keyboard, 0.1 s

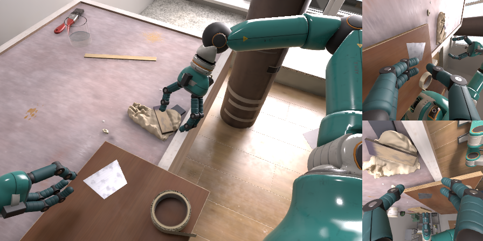R 18 539 454, -39 85 -36, 68 0 -73, 75, tips 0 -47 146, 12 46 147, -12 45 147. L -209 513 239, 55 64 53, 47 -77 44, 14, tips 0 16 145, 12 -15 147, -12 -15 146. Camera 1378, 5 77 63, 100 -7 0

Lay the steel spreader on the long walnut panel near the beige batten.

esc
